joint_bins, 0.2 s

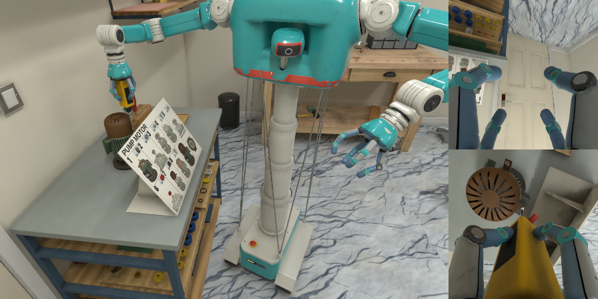R joints 25 74 -18 96 77 -98 -67, 414 -505 1146, 1 0 -100, 7 100 0, 35, tips 0 -24 121, 24 0 121, 0 24 121, -25 0 122. L joints 25 82 -45 121 74 -31 -45, 434 300 1118, 50 -49 -71, 15 86 -49, 70, tips 0 42 123, 42 0 123, 0 -41 123, -42 0 123. Torso joints 672. Base. Camera 1047 297 1528, -71 -42 -56, -49 87 -3

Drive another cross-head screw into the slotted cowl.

127 127 127 127 127 130 128 42 128 128 128 128 128 128 128 128 128 128 128 128 128 128 128 128 128 128 128 141 128 128 128 128 128 128 128 128 128 128 128 128 128 128 128 128
